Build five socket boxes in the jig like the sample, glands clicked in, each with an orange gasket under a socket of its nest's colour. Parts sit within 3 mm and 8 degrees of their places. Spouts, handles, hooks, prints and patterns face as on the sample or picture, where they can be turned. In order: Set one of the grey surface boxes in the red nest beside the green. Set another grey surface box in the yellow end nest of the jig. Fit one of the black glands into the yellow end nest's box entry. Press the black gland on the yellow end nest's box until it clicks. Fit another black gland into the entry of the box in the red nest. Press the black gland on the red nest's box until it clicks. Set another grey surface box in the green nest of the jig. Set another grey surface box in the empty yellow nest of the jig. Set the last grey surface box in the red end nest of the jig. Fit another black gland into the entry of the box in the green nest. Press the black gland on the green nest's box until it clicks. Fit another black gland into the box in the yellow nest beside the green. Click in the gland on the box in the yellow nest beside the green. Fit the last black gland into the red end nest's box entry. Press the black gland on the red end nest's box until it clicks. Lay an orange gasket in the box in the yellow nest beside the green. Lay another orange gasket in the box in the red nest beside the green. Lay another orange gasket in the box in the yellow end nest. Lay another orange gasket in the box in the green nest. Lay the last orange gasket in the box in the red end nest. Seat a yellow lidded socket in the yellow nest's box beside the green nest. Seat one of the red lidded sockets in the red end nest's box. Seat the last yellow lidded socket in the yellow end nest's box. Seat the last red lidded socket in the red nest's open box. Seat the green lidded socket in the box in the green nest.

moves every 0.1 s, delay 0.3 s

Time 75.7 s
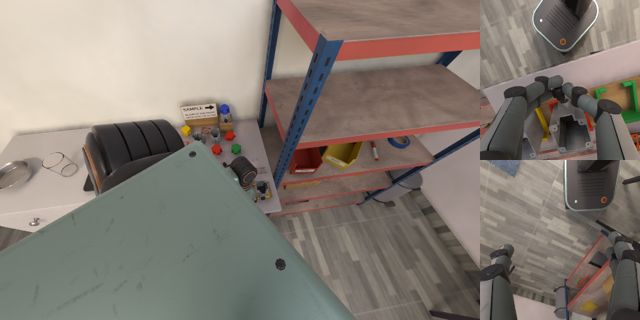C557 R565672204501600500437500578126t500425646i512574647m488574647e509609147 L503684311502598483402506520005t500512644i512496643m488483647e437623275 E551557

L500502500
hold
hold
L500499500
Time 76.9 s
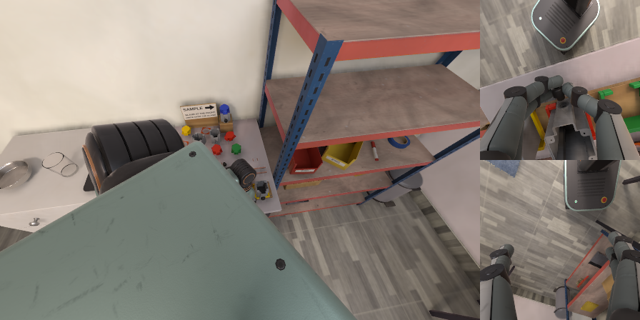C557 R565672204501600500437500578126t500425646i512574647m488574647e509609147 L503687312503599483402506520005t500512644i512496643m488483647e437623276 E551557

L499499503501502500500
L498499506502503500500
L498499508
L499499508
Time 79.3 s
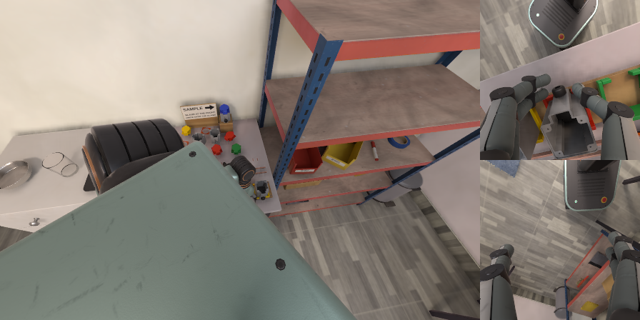C557 R565672204501600500437500578126t500425646i512574647m488574647e509609147 L502687316502599485403505523033t500527645i512478646m488476647e437623280 E551557

L498500484501479503500
L496500487500480503500
L494500492500484502500
L492501498500490501500t500499500
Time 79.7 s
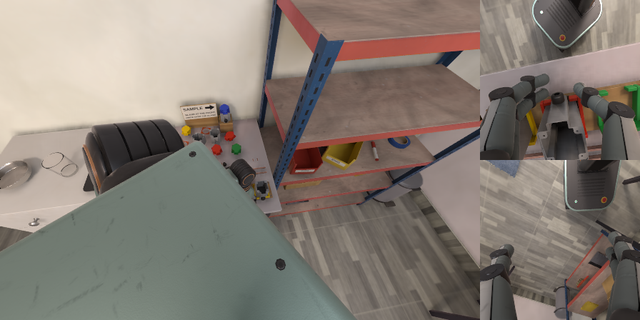C557 R565672203501600500437500578126t500425646i512574647m488574647e509609147 L502687311502599486400502501032t500526646i512477646m488476647e437623273 E551557

L492501503500496500500
L494501507
L497500510
L498499512
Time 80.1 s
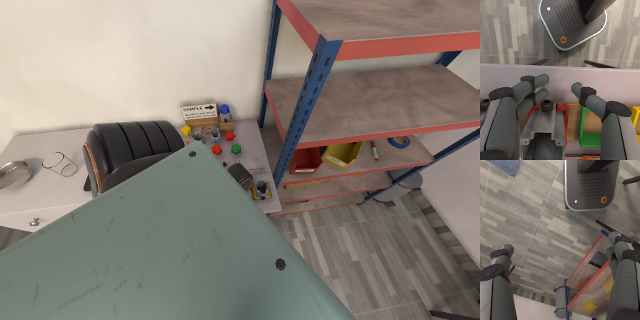C557 R565672204501600500437500578126t500425646i512574647m488574647e509609147 L499688310502599486401500485030t500524646i512477646m488476647e433621272 E551557

L498500514501499501500m500502499
L499500515
L499500516
Lm500503499
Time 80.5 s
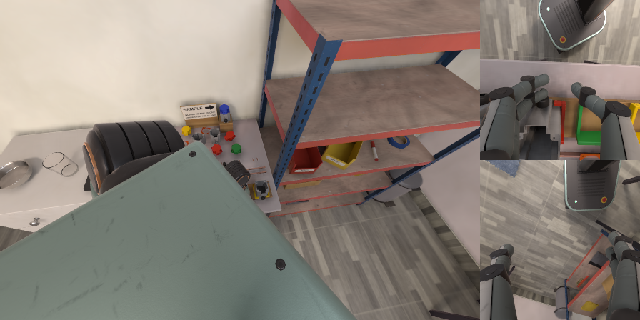C557 R565673204501600501437500578126t500425646i512574647m488574647e508609149 L498688313502599485401500485031t500524646i512477646m488475647e431621279 E551557

hold
L499501515502498500500m500504499
hold
L499500514t500504500i500496501m500500499
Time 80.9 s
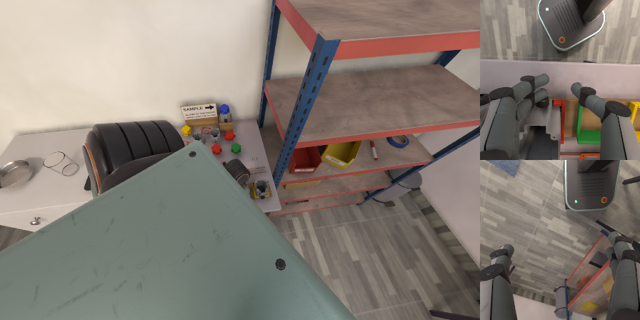C557 R565673205501600501437500578126t500425646i512574647m488574647e508609150 L497688314502599485401500487031t500524646i512477646m488475647e431621280 E551557

L500500509t500512500i500487501m500491499
L501500502t500515500i500484500m500485499
L503497497m500483498
L504492493m500483499
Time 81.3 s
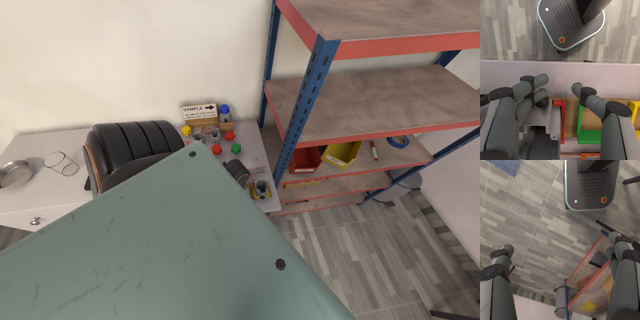C557 R565673205501600501437500578126t500425646i512574647m488574647e508609150 L497688313502599485401500487037t500528646i512473647m488474647e431621279 E551557

L502483494500501500500m500488499
L500473500501503500500m500499501
L497469508501505500500m500504501
L493469516501509500500
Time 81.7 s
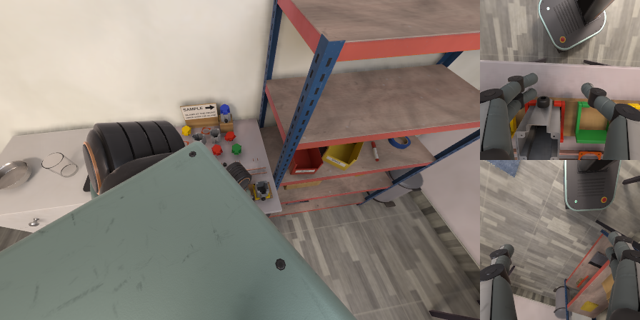C557 R565672203501600500437500578126t500425646i512574647m488574647e509609147 L499684309502599486401500486063t500539646i512461647m488456645e432621272 E551557

L490474525501513500500m500504501
L487478532501515500500
L484483538501518500500
L482487541501521500500
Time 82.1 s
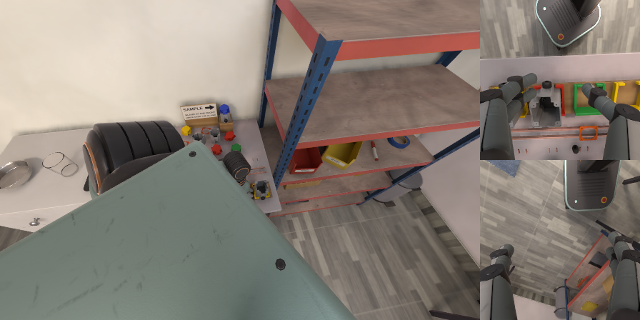C557 R565672204501600500437500578126t500425646i512574647m488574647e509609148 L496671316500599488400500499062t500540646i512461647m488460646e425617287 E551557

L480491543501522500500
L477493546501523501500
L475496547502525501500
L474499547502526501500
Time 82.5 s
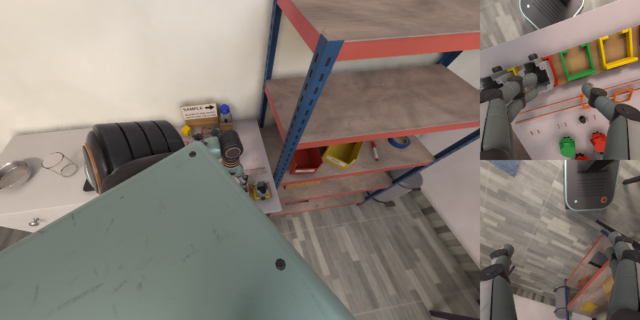C557 R565672203501600500437500578126t500425646i512574647m488574647e509609147 L488665333497599490404500529061t500540646i512461647m488461647e414599316 E551557

L473501548501526501500
L473502546500526501500
L471504546501527502500
L471505545501527502500
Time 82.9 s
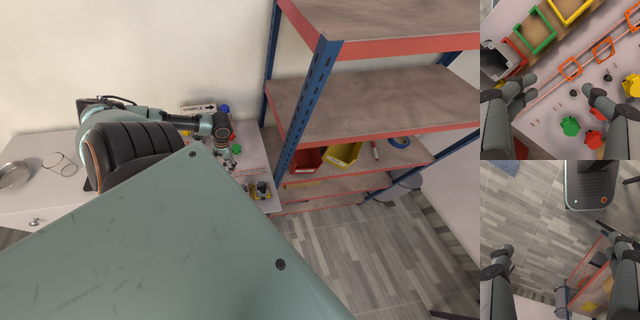C557 R565672203501600500437500578126t500425646i512574647m488574647e509609147 L476665354493600494422498562061t500540646i512461647m488461647e412574336 E551557

L471505543500528502500
L471506543500529503500
L472507541499529504500
L472507540499529504500
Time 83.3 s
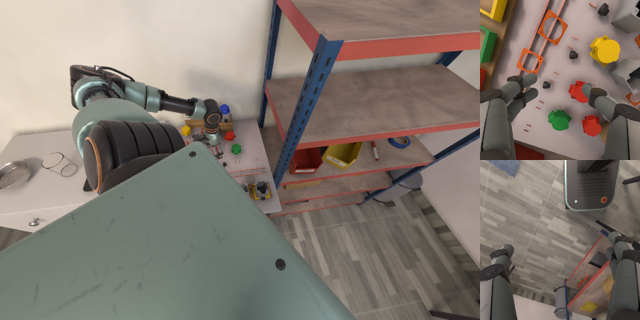C557 R565672203501600500437500578126t500425646i512574647m488574647e509609147 L463667375488599498454497589061t500540646i512461647m488461647e414565341 E551557

L472508539499529504500
L475508536499527504500
L480508529499523504500
L486506520499517503500
